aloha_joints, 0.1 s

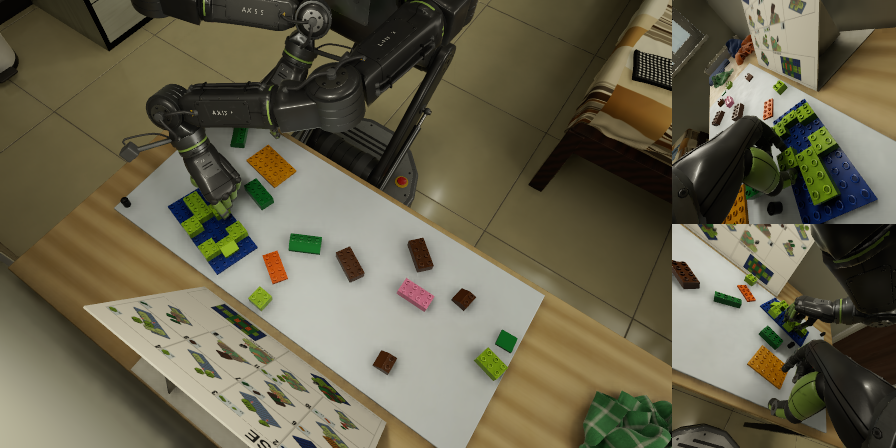R joints 91 4 -96 125 57 -106 123, 332 43 93, 0 0 -100, 100 -9 0, 28, tips 15 17 125, 15 77 125, 6 43 74, -10 40 66, -21 39 59. L joints 86 -3 -100 59 67 -107 136, 549 33 39, 0 0 -100, -26 -97 0, 15, tips 15 -26 124, 15 -66 125, 7 -45 63, -10 -43 56, -22 -42 51. Torso joints 314. Base. Camera 808 480 877, -39 -25 -89, -58 81 3
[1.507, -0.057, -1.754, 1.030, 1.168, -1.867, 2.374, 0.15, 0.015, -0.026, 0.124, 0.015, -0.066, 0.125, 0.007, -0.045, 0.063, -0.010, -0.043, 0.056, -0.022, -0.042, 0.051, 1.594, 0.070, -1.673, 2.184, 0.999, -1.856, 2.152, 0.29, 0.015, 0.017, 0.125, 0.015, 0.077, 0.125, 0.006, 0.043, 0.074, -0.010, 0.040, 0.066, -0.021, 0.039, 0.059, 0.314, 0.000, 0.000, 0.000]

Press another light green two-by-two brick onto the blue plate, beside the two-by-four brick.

[1.496, -0.061, -1.757, 1.022, 1.163, -1.860, 2.376, 0.00, 0.020, -0.061, 0.110, 0.021, -0.033, 0.110, 0.007, -0.045, 0.064, -0.010, -0.044, 0.055, -0.021, -0.042, 0.052, 1.594, 0.071, -1.673, 2.183, 0.999, -1.855, 2.151, 0.29, 0.015, 0.017, 0.124, 0.015, 0.076, 0.125, 0.006, 0.043, 0.074, -0.010, 0.040, 0.066, -0.021, 0.039, 0.059, 0.314, 0.000, 0.000, 0.000]
